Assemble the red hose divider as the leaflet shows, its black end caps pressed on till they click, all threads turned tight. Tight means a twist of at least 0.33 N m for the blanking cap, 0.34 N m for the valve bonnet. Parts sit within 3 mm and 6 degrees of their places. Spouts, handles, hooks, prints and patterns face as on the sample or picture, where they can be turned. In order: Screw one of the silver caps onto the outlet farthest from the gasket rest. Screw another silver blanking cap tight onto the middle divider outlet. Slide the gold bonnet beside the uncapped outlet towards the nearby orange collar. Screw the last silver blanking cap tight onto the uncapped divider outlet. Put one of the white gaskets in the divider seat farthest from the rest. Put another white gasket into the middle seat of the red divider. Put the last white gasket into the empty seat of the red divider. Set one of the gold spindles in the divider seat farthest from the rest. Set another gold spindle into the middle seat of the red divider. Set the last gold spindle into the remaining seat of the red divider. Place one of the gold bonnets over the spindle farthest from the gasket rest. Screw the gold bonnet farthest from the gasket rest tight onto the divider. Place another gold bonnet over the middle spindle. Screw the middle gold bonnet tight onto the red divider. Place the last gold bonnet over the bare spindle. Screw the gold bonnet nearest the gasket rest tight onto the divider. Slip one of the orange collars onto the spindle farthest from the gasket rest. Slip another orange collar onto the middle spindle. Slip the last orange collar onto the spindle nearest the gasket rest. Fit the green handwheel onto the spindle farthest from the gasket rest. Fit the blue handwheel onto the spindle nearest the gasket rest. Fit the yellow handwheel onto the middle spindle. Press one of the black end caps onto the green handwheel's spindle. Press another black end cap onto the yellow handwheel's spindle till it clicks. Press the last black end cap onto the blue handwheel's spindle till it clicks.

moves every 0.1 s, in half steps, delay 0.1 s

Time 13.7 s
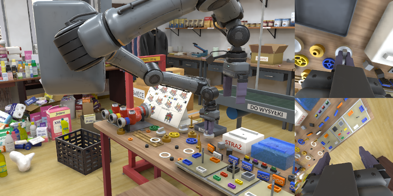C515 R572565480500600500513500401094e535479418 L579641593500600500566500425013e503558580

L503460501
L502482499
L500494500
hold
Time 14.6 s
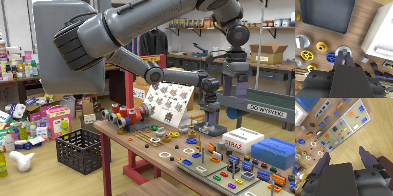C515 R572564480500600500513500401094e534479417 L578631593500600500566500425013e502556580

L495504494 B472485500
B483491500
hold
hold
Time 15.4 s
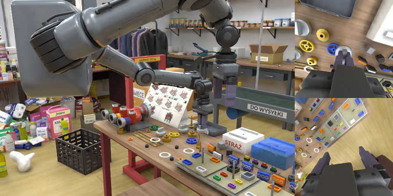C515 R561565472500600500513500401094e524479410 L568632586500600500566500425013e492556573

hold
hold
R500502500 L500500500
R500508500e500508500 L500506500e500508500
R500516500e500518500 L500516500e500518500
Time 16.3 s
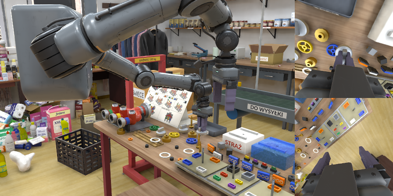C515 R561568472500600500513500401094e524482410 L568635586500600500566500425013e492559573

hold
hold
L500484500
L500470500
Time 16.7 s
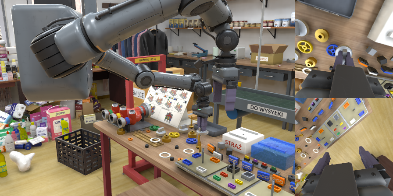C515 R561568472500600500513500401094e524482410 L568635586500600500566500425013e492559573

L498462505
L495460509
L496458511e504502494
L497458508500500500500e502524468
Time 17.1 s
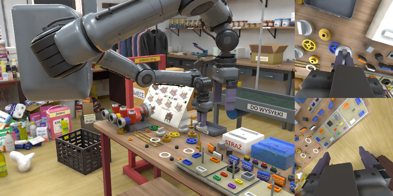C515 R561568472500600500513500401094e524482410 L567627587500600500566500425013e493557573

L486466520501500497500e493546450
L467472545505496496500e485558447
L453478563508492494500e480554454
L447484577511488486500e461558470
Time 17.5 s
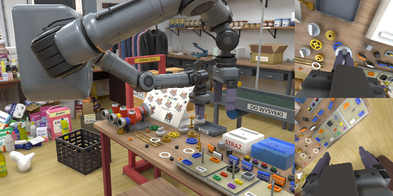C515 R561568472500600500513500401094e524482410 L564619592503600501567499425013e492566564

L439492594518482473500e425574497
L432498607521476465500e390582525
L431498610522476463500e365574542
L430494603521478461500e348560553
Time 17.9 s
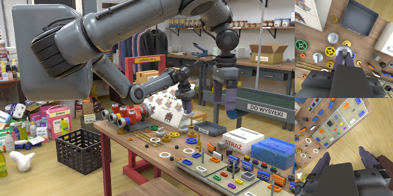C515 R561568472500600500513500401094e524482410 L551617612520597514576494435013e476581563

L424494595519478457500e332542553
L414494584516478456500
L404492572514480455500
L398492559513482454500
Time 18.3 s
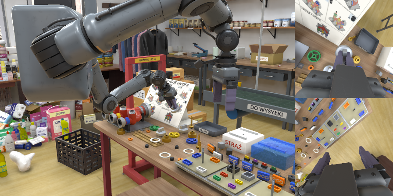C515 R561568472500600500513500401094e524482410 L533617633544583533582478447013e440591573

L391492549515482453500e344504450
L384490537513482454500e364500427
L381490525510484453500
L380490514510486453500
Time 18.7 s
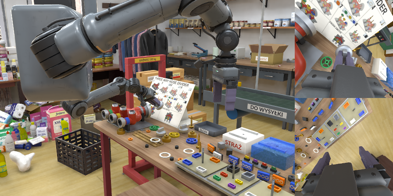C515 R561568472500600500513500401094e524482410 L509615644565560547576454454013e406592564

L377492505510488453500
L378492497509490451500
L379490490508492449500
L379488486507496452500
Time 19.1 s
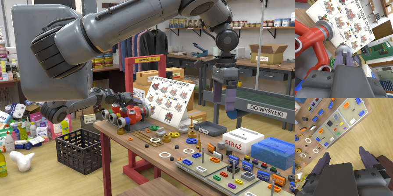C515 R561568472500600500513500401094e524482410 L482613646577530557559432456013e391591541

L381488485507498454500
L379490486504498467500
L379496486503500483500
L379500486
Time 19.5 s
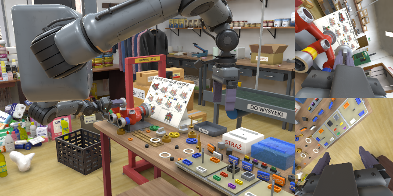C515 R561568472500600500513500401094e524482410 L454611642580502560536419455013e384587528

L380502488
L386516496
L394542512
L413566532
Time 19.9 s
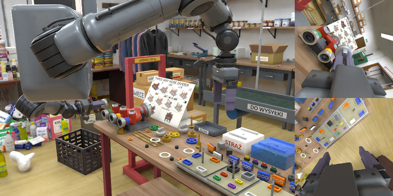C515 R561568472500600500513500401094e524482410 L427612639580500559534418454013e374579527

L437586549
L464588558
L490576561
L509554551
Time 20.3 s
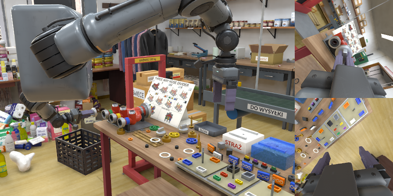C515 R561568472500600500513500401094e524482410 L412630649581499559534418453013e372577547

L521524534
L520506517
hold
hold
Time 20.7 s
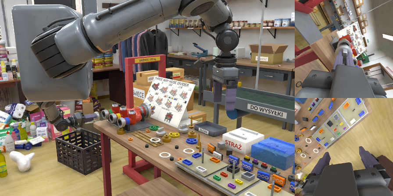C515 R561568472500600500513500401094e524482410 L415637656581500559534418454013e377578559

L501498502
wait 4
L501498502
hold
hold
hold
L511498508
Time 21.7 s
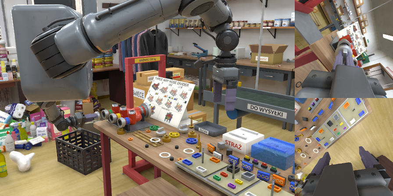C515 R561568472500600500513500401094e524482410 L415637657581500559534418454013e377578559

L521498516
L528498522
L528498522
L522498518
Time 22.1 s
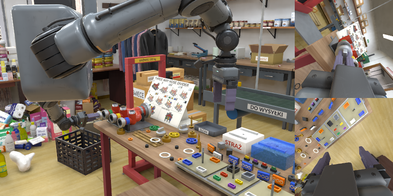C515 R561568472500600500513500401094e524482410 L419637660581500559534418454013e379579561

L515498513504500503500
L507498505524500517500
L503500501549500536500
L503500501567500550500
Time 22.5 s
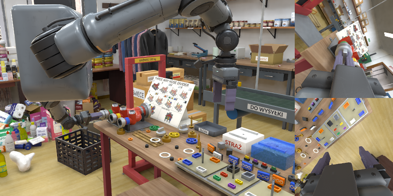C515 R561568472500600500513500401094e524482410 L422636662580500559539424448013e380580562

L503500501577500556500
L501500502581500560500
L501500502581500560500
L501500502581500560500
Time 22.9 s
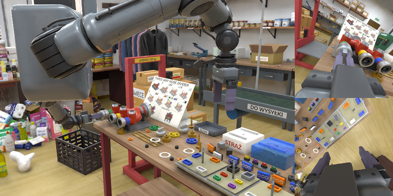C515 R561568472500600500513500401094e524482410 L422636662580500559559484421013e377578562

L501500502581500560500
L501500502580500559500
L501500502581500560500
L500500500581500560500
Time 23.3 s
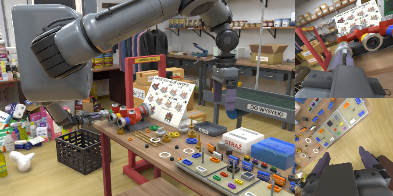C515 R561568472500600500513500401094e524482410 L422636663580500559548558435013e376576563

L500500500577500558500
L500500500563500547500
L498500501545500533500
L498500501532500524500
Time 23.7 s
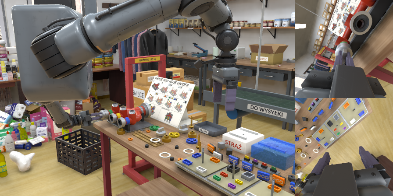C515 R561568472500600500513500401094e524482410 L423636663581500559514597481013e376575565

L498500501524500517500
L498500501514500511500
L500498500496500497500
hold
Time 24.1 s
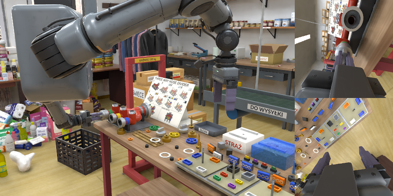C515 R561568472500600500513500401094e524482410 L423637663581500559502600498013e376574566

hold
hold
hold
L498500501496500497511
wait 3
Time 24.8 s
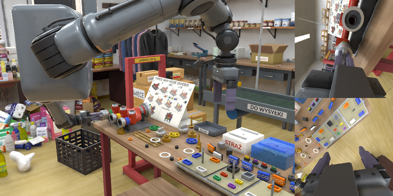C515 R561568472500600500513500401094e524482410 L423637663581500559503600496013e376574566

L498500496
L490500489
L477498480
L466486463
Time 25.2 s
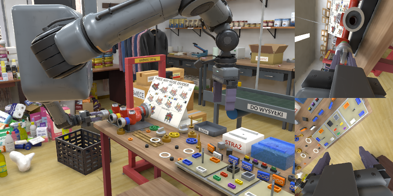C515 R561568472500600500513500401094e524482410 L422636662580500559504600494024e375574565

L468466449
L496436442
L532414442500500500508
L560420441
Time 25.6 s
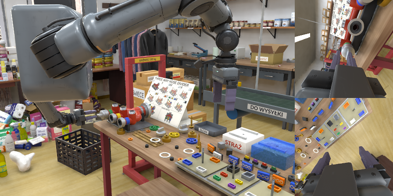C515 R561568472500600500513500401094e524482410 L417628651580500560504600494024e364566556

L578438437
L593462434
L603484438
L609496444
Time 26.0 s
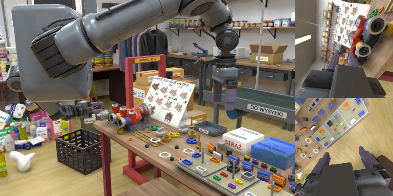C515 R561568472500600500513500401094e524482410 L433615638580501560504600494032e355554549

L612500452
L615502461
L616504472498500501500
L613506485486494507500
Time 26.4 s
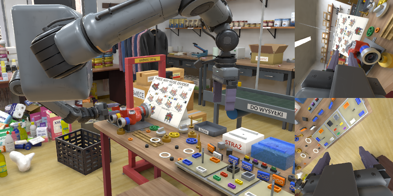C515 R561568472500600500513500401094e524482410 L458614627580500560504600494032e359561549

L608510494470488512500
L596512500454482516500
L585516501444478517500
L580516503438474515500
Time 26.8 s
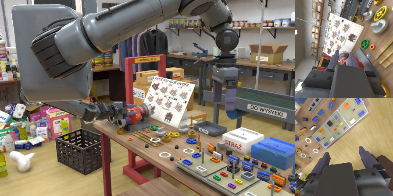C515 R561568472500600500513500401094e524482410 L482616625574520564498596473032e367571554

L580516503436472514500
L577514502437470513500
L572514502439468512500
L563512502445468511500
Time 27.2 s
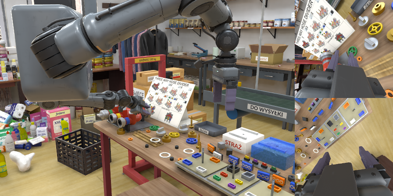C515 R561568472500600500513500401094e524482410 L500620625557557560500573431032e383582562

L555510502452470510500
L555510498454470511500
L563510496454468511500
L569508495453464512500
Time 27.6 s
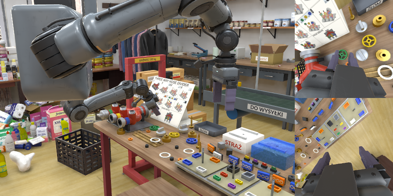C515 R561568472500600500513500401094e524482410 L513622626539581544515542411032e418597557

L573508495450458516500
L578506495448454521500
L581504498452454526500
L583506497459454525500
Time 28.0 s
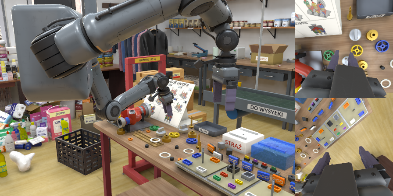C515 R561568472500600500513500401094e524482410 L529624625518597518541510409032e455593558

L575522499471466519500
L565542501487486511500
L540546500
L515538499
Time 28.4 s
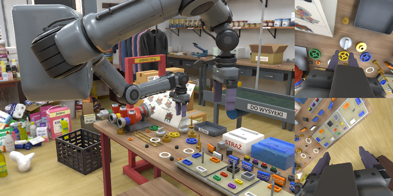C515 R561568472500600500513500401094e524482410 L546629625501600498562498421032e475578571

L502526499501500497500
hold
hold
hold
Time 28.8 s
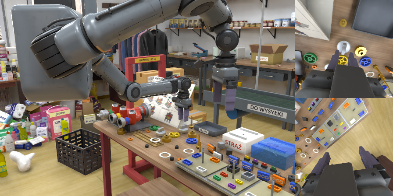C515 R561568472500600500513500401094e524482410 L548634625501600499562498422032e475577572

hold
hold
L500508500
L501516502501502502500
L501528502
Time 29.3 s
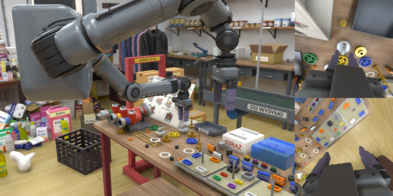C515 R561568472500600500513500401094e524482410 L548635625501600499562498421032e475577572

L503536501503502501500
L500540500
L500534500
L500524500
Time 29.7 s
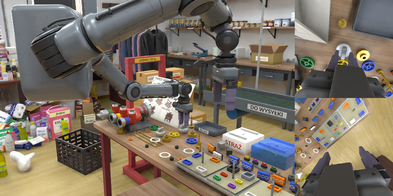C515 R561568472500600500513500401094e524482410 L549642625500600500561500421032e476576573

L500516500500500500500
L500508500
hold
hold
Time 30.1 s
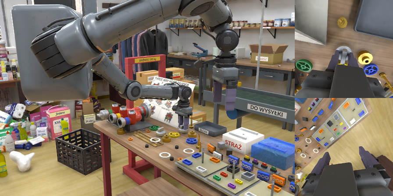C515 R561568472500600500513500401094e524482410 L549646625500600500561500421032e476576574

L500500500500500500468
hold
hold
hold
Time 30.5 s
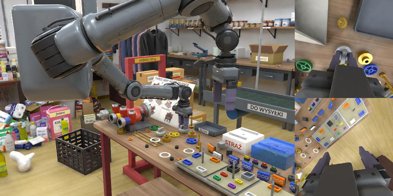C515 R561568472500600500513500401094e524482410 L549646625500600500561500421021e476575574

hold
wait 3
R500496500 L500496500
R500484500e500484500 L500486500e501484502
R500470500e500468500 L501468502e501466502
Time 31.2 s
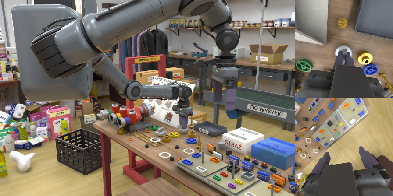C515 R561567472500600500513500401094e524482410 L549646625500600500561500421013e476576574

R503456501e500458500 L504452503e500458500
R501448502e498454501 L503444501e499460498
R500450500e498456501 L500448500e499462498
R500460500e500460500 L500456500e500462500
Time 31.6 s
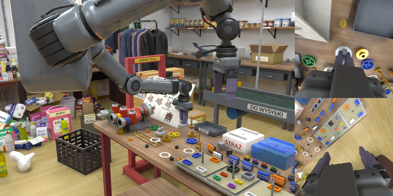C515 R561558472500600500513500401094e524473410 L549637625500600500561500421013e476567574

R500464500e500464500 L500464500e500460500
R500462500e500462500 L500460500e500460500
R500460500e500460500 L500458500e500460500
R500462500e500460500 L500460500e500458500
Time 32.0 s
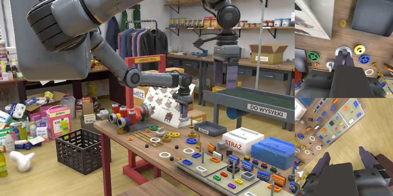C515 R561549472500600500513500401094e524464410 L549628625500600500561500421013e476559574

R500470500e503464501 L500470500e501456502
R500486500e503480501 L501484502e504470503
R501498502 L501494502
hold
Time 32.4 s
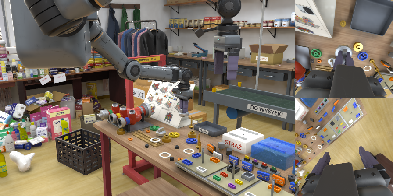C515 R561543472500600500513500401094e524457410 L549622625500600500561500421013e476550574

hold
hold
L488496499
L470496497
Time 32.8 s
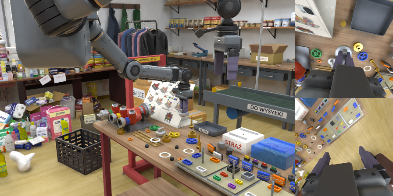C515 R561543472500600500513500401094e524457410 L549622625500600500561500421013e476550574

L444498494
L421498494
L398498492504498498500
L387496493511494495500
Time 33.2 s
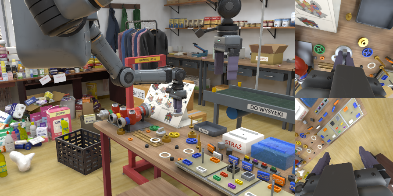C515 R561543472500600500513500401094e524457410 L537621624500600500561500421013e466560568

L391496496522486489500
L402494499532478484500
L405492502535476481500
L407490501533478477500
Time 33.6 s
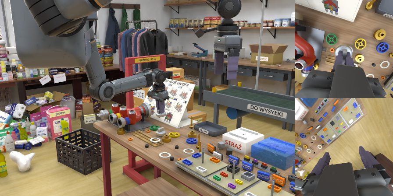C515 R561543472500600500513500401094e524457410 L513620623508598517569507428013e441573555

L407490501534480474500
L406490499531480473500
L405490498530482470500
L407490497529482468500
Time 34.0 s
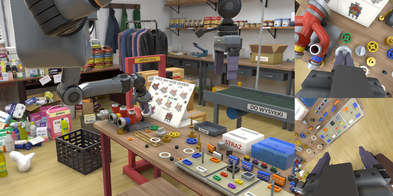C515 R561543472500600500513500401094e524457410 L492619622521588543581509443013e405571549

L405490498527484464500
L405490498526486463500e407444425
L404488496524488459500e424442422
R500500500 L405486498523490455500e436442424
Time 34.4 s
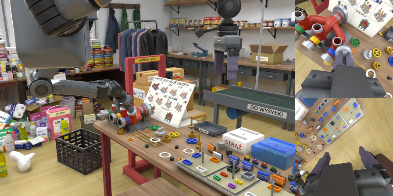C515 R561543472500600500513500401094e524457410 L471617622536569563589496454013e378559537

L407486497518494451500
L410488493515498448500
L409494496510502444500
L413504500504508440500
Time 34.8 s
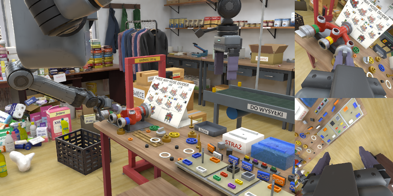C515 R561543472500600500513500401094e524457410 L449614621553543573585470457013e366546523

L422522514499514438500
L436540525494518438500
L457550530492518448500
L471556532491516460500
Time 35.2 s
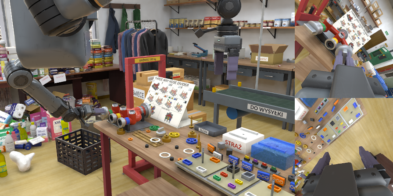C515 R561543472500600500513500401094e524457410 L432620623573514567558435451013e367548527

L478558537492512470500
L492558546495506485500
L504550549
L517528539
